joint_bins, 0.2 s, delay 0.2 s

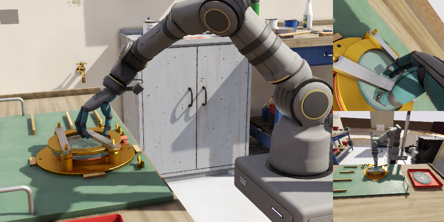R joints 5 37 -50 98 78 52 -92, 478 -279 78, 2 0 -100, 100 0 2, 37, tips 13 17 104, 18 62 105, 3 71 108. Torso joints 530. Base. Camera 645 873 476, -28 -92 -29, -95 30 -1

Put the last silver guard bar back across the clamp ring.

133 131 131 122 127 136 121 102 128 128 128 128 128 128 128 127 127 128 128 128 128
